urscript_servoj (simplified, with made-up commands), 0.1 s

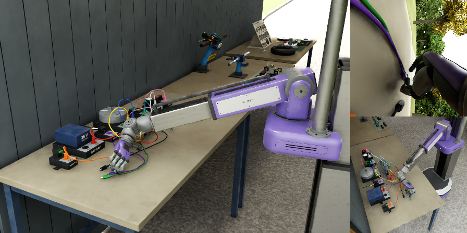R joints -11 72 241 68 -73 -155, 736 325 17, 47 56 -68, -64 75 18, 5, tips 18 30 104, 18 65 104, 6 36 87, -9 31 78, -19 32 70. Torso joints 693. Base. Camera 87 1556 805, 27 -89 -37, -95 -30 1
servoj([-0.1963, 1.2497, 0.241, 1.1828, -1.2691, -2.7001])
rq_move(241)
set_thumb([0.018, 0.030, 0.104])
set_index([0.018, 0.065, 0.104])
set_middle([0.006, 0.036, 0.087])
set_ring([-0.009, 0.031, 0.078])
set_little([-0.019, 0.032, 0.070])
set_torso([0.693])
set_base([0.000, 0.000, 0.0000])

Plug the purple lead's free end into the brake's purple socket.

servoj([-0.1972, 1.2355, 0.245, 1.1860, -1.2629, -2.7136])
rq_move(240)
set_index([0.018, 0.065, 0.105])
set_middle([0.006, 0.036, 0.086])
set_little([-0.018, 0.032, 0.071])
